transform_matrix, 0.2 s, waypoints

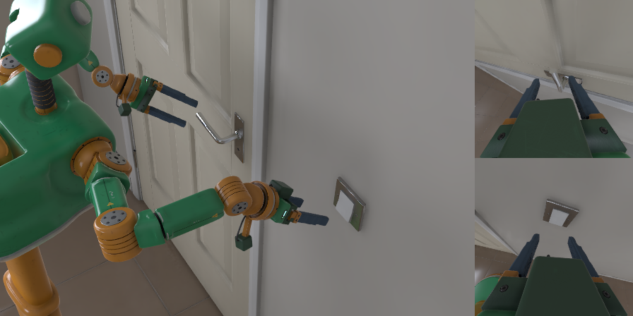R 345 -460 1230, 74 -11 -67, 1 -99 17, 60. L 433 71 1034, 62 -65 -44, 42 -20 89, 60. Camera -358 -1109 2432, 42 52 -74, 78 -63 0
right matrix: 0.674 0.010 0.739 0.345 0.132 -0.985 -0.107 -0.460 0.727 0.170 -0.665 1.230; gripper: 0.060
left matrix: 0.663 0.417 0.622 0.433 0.735 -0.203 -0.647 0.071 -0.143 0.886 -0.441 1.034; gripper: 0.060

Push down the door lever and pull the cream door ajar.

right matrix: 0.672 0.010 0.740 0.345 0.132 -0.986 -0.107 -0.460 0.729 0.169 -0.664 1.230
left matrix: 0.616 0.398 0.680 0.431 0.765 -0.097 -0.636 0.048 -0.187 0.912 -0.364 1.027
